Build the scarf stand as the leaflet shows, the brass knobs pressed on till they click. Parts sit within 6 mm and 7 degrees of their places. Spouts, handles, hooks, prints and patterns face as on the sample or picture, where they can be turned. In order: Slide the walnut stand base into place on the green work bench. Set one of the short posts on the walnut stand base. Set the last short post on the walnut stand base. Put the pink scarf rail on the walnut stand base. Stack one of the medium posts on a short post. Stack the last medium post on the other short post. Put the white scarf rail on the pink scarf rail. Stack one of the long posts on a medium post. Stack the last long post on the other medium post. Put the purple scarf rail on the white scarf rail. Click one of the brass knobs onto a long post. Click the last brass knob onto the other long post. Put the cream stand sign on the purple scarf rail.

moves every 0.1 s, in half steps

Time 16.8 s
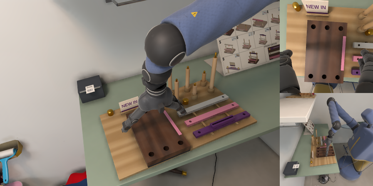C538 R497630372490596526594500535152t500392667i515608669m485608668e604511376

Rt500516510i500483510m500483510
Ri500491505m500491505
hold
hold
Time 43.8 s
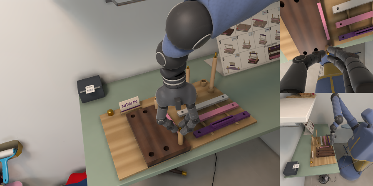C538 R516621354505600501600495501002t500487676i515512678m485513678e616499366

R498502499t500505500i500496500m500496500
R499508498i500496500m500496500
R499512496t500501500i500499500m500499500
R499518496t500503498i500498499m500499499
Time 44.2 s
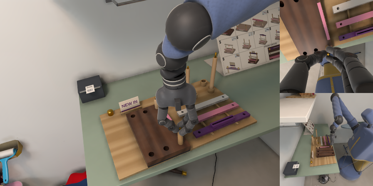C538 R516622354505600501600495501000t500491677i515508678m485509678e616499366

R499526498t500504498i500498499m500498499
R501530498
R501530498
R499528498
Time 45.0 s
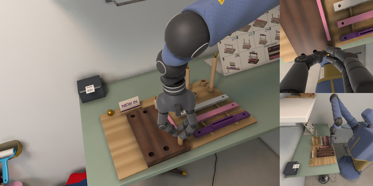C538 R516627354505600501600495501000t500491676i515507676m485510677e614502369

R501502498
R501496498e508498498
Re506496498
R499498496
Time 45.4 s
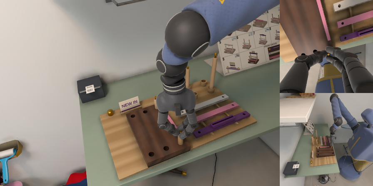C538 R516626354505600501600495501000t500492676i515507677m485509677e615501368

R499498496i500498500
hold
R499496498
R499490498t500498500i500503500m500503500
R499482498t500489501i500512501m500511501
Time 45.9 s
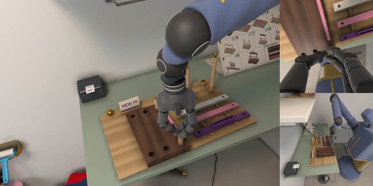C538 R516626353505600501600495501000t500492676i515507677m485508677e615500368

R499470498t500483501i500517501m500516501
R499466498t500485501i500515501m500514501
R502472501500504500500t500491500i500509500
R509484508500510500500
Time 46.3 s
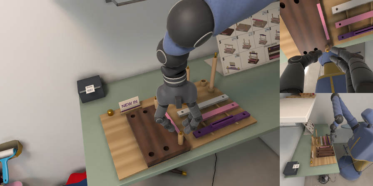C538 R517620354505600501600495500026t500475677i515524678m485524678e618498365

R517494514500516500500
R523502520500520500500
R528506525499526498500e531512507
R532508528499530498500e533512507
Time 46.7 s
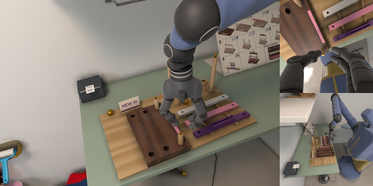C538 R522620359505600499599495484029t500474677i515525678m485525678e624500366

R535508531502532499500
R537510533502534499500
R540510534500536500500
R540512534499536498500
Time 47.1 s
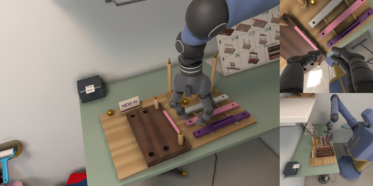C538 R531622366504600498591496459029t500474677i515525678m485525678e633504369

R538512535501534498500
R538510535502534499500
R540510534502534499500e543518504
R540510534501534498500e539518503
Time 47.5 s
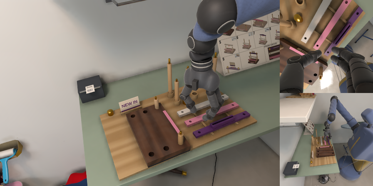C538 R540625374503600497577495437029t500474677i515525678m485525678e643509370

R537512533499536498500e537520504
R538512535500536500500
R538510535502534499500
R536512531501532498500
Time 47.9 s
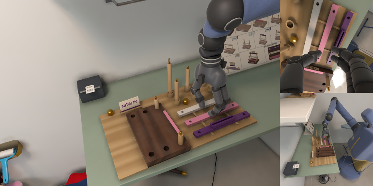C538 R548628382503600496557495418029t500474677i515525678m485525678e651513371

R532510528501530498500
R526510523502526499500
R522512518502520499500
R517514514500514500500
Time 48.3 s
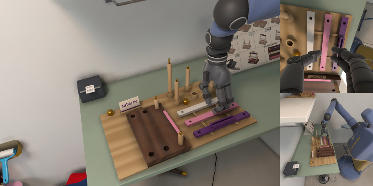C538 R555631388502600495540495409029t500474677i515525678m485525678e657518371

R508514506500508500500
R501514502
R498508499
hold
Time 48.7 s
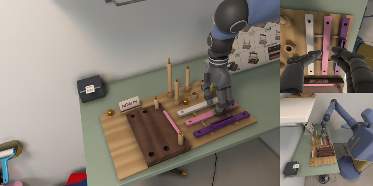C538 R556634389502600495537495407029t500474677i515525678m485525678e658520373

hold
hold
hold
R499504498499500498500
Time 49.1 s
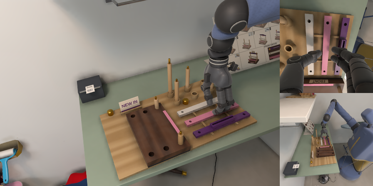C538 R556634389502600495537495407029t500474677i515525678m485525678e658520373

R501514498e495504506
R500526500
R500534500
R499530498
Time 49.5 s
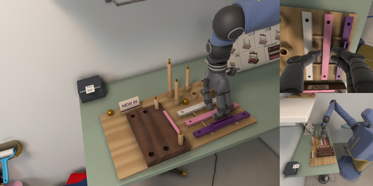C538 R557641390503600495537494407029t500474677i515525678m485525678e657522375

R499518496
R499506496
hold
hold
Rt500504500i500496500m500495500
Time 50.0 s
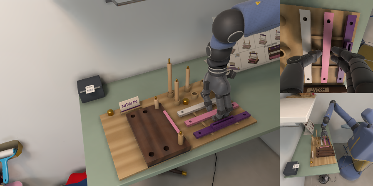C538 R557643390503600495537494407029t500474677i515525678m485525678e657524376

Rt500505500i500495500
Rt500505500i500495500m500494500
Rt500502500i500495500m500494500
Rt500503499i500497499m500497499
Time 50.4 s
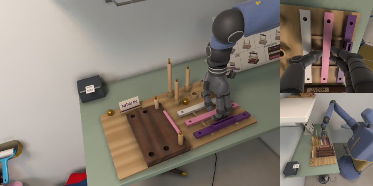C538 R557643390502600495537494407021t500477677i515521679m485520679e657524376

Rt500509496i500494497m500494497
Rt500515494i500490496m500490496
Rt500516494m500489496
R498496499i500489497
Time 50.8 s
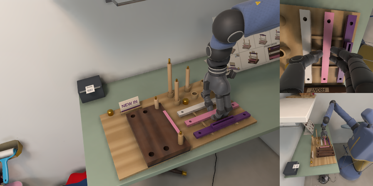C538 R557643390502600495537494407019t500479676i515520678m485520678e657524376

R498488499t500514495
R498478499i500489496
R497470497500496500500
R494466495500492500500
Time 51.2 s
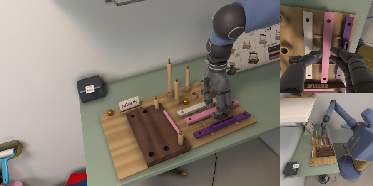C538 R556638389502600495539494408018t500479676i515520678m485520678e657522375

R487470491500484500500e490480488
R480476489500476500500e485480492
R478478488499472502500e484486496
R476480489499470502500e487488498
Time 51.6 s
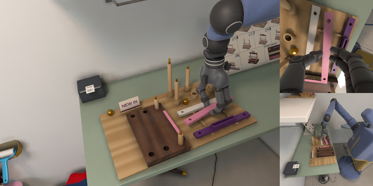C538 R552633388503600495555494417018t500479676i515520678m485520678e654517373

R475480487499466502500e482488497
R473480485499464502500
R473480485499464502500
R473480485499464502500
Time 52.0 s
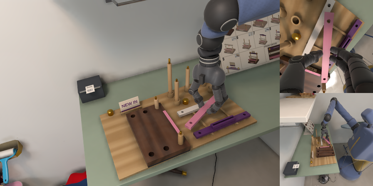C538 R547629385502600495576495435018t500479676i515520678m485520678e650514372

R470480484499464502500
R470480484499464502500
R468482485499464502500e475484495
R466482483499464504500e473482494
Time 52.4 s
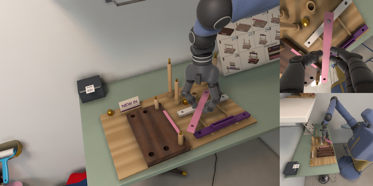C538 R540626382502600495591496458018t500479676i515520678m485520678e644510371

R463482482501464504500
R461482482501464502500
R460484485501464502500
R459484487501466502500
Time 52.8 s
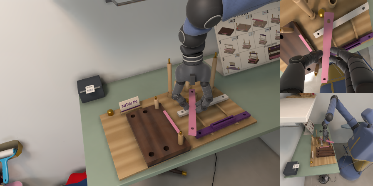C538 R531623379502600496599497485018t500479676i515520678m485520678e636506370

R460484487502466501500
R461484489503466503500
R459484496503466503500e466484491
R459486502502466501500e464484490
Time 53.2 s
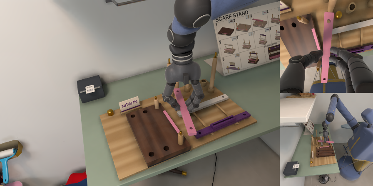C538 R523620378502600498599498511018t500479676i515520678m485520678e628502368

R458486506502468501500
R463488509503470503500
R469492509503474503500
R475498508502480501500
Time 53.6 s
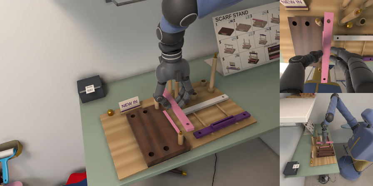C538 R515618380501600500595499532018t500479676i515520678m485520678e621500367

R485504505502488501500
R494510500
hold
R499500498500500500500
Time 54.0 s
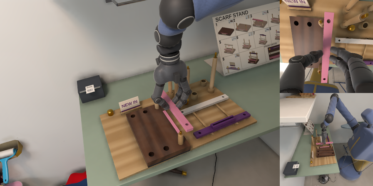C538 R514620381500600501593499536018t500479676i515520678m485520678e619501367

hold
hold
R490498495501500496500
R481498493500500492500
R472498492499500490500
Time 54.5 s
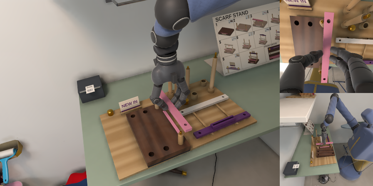C538 R512620380503600501593497536018t500479676i515520678m485520678e615500367

R470500492499498490500
R479504494500498492500
R491508497501500496500
R499510496
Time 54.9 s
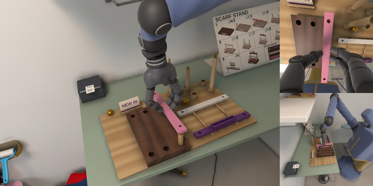C538 R508621379509600500593491536018t500479676i515520678m485520678e605499366

R501508496
R498506494e496502501
R498506494
R498506494502500501500
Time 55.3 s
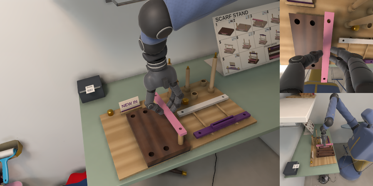C538 R508623379509600501593491536018t500479676i515520678m485520678e605499367

R499508496504500501500
R501510498504500501500
R499512498502502501500
R499506498
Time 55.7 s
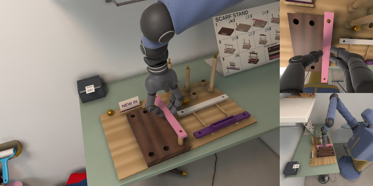C538 R509626379508600503593491535018t500479676i515520678m485520678e605500367

R499502498
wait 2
Rt500507498i500495499m500494498
R499500498t500499500i500499500m500499500
Rt500498500i500501500m500501500
Rt500498500i500503500m500503500
R498492499t500499500
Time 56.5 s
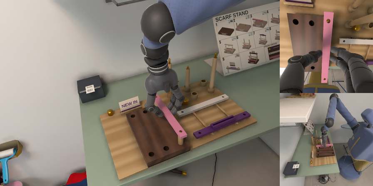C538 R509626379508600503593491535023t500476676i515522678m485522678e605500368

R498482499
R499470498
R499462498t500499500m500501500
R503464503502500501500
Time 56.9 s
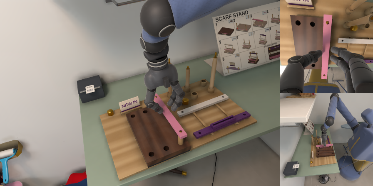C538 R509620379508600503593492535025t500476676i515523678m485523678e607498365

R508472512502504501500
R519476528501508504500i500501500
R528476544502510508500
R539472559505514509500e565502501
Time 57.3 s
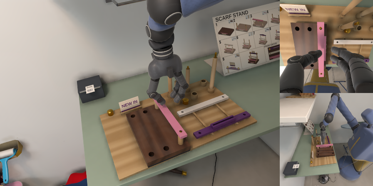C538 R513615385505600504595494530026t500475676i515524678m485524678e615497364

R546468570505516511500e573504499
R550466575506518513500e577510500
R552468576506518513500e575514500
R550472575505518511500
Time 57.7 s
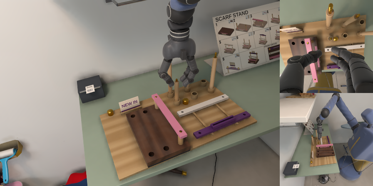C538 R524608402496600508598503518026t500475676i515524678m485524678e631499364

R548478575505518509500
R546488576506518506500
R544498576507518504500
R534506569504518501500
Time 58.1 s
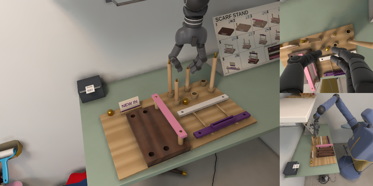C538 R535605419491599512600508504026t500475676i515524678m485524678e642503365

R522506560503516495500e485508511
R507500550497512490500e457498511
R498494540493510490500e441496514
R494496529491508490500
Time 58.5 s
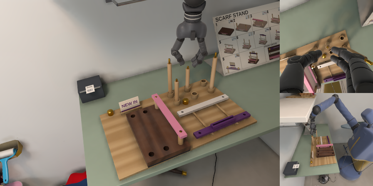C538 R538606431497600509600504494026t500475676i515524678m485524678e635503367

R495502518494504494500
R498506507497502497500
R498508499
R497506497
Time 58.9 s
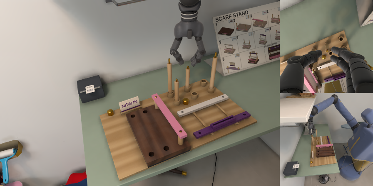C538 R538608434500600505600500491026t500475676i515524678m485524678e630504369

hold
hold
hold
R499502496
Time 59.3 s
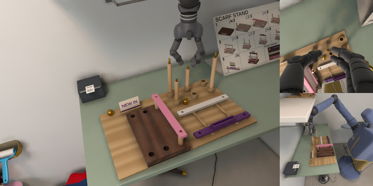C538 R537608434500600506600500492026t500475676i515524678m485524678e629504369

R499510498
R499522498501500498500
R499530496
R499534496
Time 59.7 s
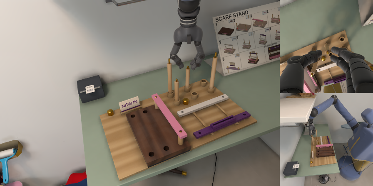C538 R537613434501600506600499492026t500475676i515524678m485524678e629506371

R499532498
R499522498
R499514498
hold
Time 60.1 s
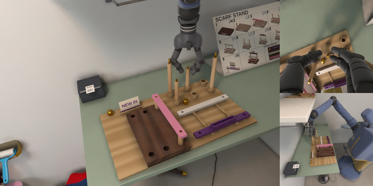C538 R538619434501600506600499491026t500475676i515524678m485524678e630509373

hold
hold
hold
Rt500504500i500496500m500495500
Rt500505500i500495500
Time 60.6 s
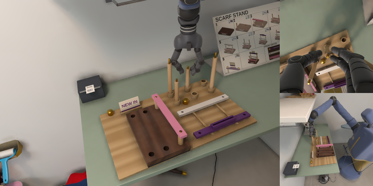C538 R538619434501600506600499492023t500477676i515522678m485522678e630509373

Rt500505500m500495500
Rt500505500i500495500m500494500
Rt500505500i500495500m500495500
Rt500505500i500495500m500494500
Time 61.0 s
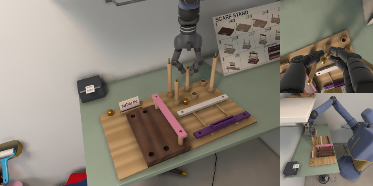C538 R538619434501600506600499492010t500483676i515517678m485516678e630509373

Rt500505500i500495500m500494500
Rt500500501i500495500m500494500
Rt500501499i500499499m500498499
Rt500505498i500498499m500497498
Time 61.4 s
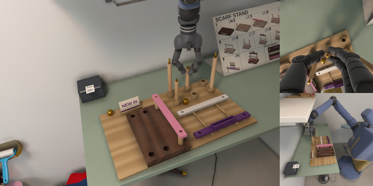C538 R538619434501600506600499492007t500484677i515514678m485513679e630509373

Rt500509496i500497498m500496497
Ri500495498m500495497
R497496497t500508497i500494498m500494498
R497488497
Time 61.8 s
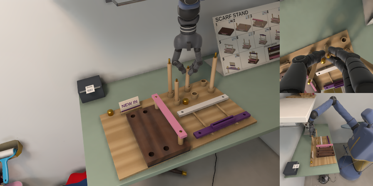C538 R538619434501600506600499492004t500486676i515514678m485512678e630509373

R499478496
R499464496
R499454496e495482485
R498458494e497482484
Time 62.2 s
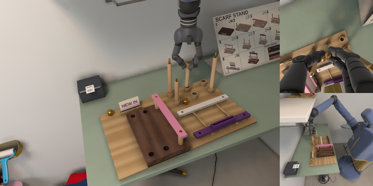C538 R538611434501600506600500492004t500486676i515514678m485512678e630506371

R498470488502500501500e505488488
R498480471505500503500
R498480451507500504500
R491476430
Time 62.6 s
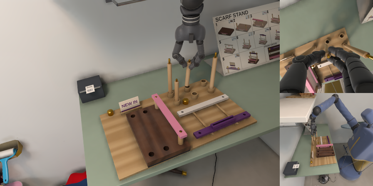C538 R537607426499599511600502492004t500486676i515514678m485512678e634503367

R481470418500500500500
R464466415493500498500
R451464421487500498500e463480488
R439466431485500498500
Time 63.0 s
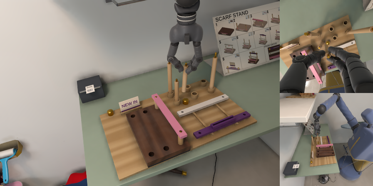C538 R529600409500600505600501492004t500486676i515514678m485512678e632498363

R433466443488500502500
R422468455492500507500
R414472463494500508500
R412480470498500509500e450502509
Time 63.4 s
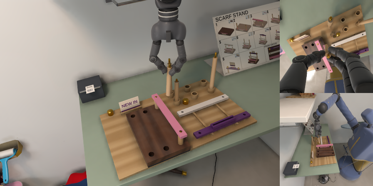C538 R512594399496600500600504492004t500486676i515514678m485512678e622496363

R415490476500500508500
R425504481
R433520485502500501500
R438536489505500496500
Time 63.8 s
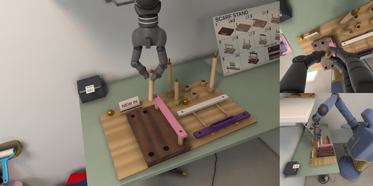C538 R496597396494600502599506491004t500486676i515514678m485512678e610497365

R443548490506500492500
R454550493505500490500
R469544495506500492500
R485534498505500494500
